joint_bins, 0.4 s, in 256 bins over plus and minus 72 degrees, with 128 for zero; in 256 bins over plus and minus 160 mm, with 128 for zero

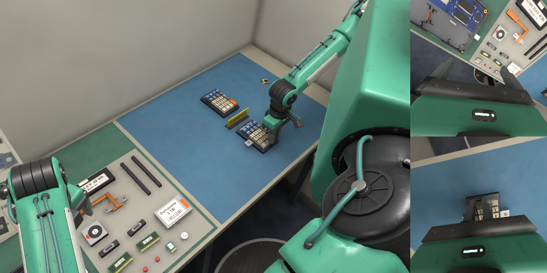R joints -3 68 -55 121 39 -62 -100, 235 -343 45, -8 4 -100, 41 91 0, 16. L joints 46 50 -52 103 64 -97 42, 560 309 257, 0 0 -100, 0 -100 0, 110. Torso joints 870. Base. Camera 214 486 943, 21 -62 -76, -92 -39 6

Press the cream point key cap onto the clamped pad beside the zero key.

128 129 128 129 128 128 128 68 128 128 128 128 128 128 128 255 128 128 128 128
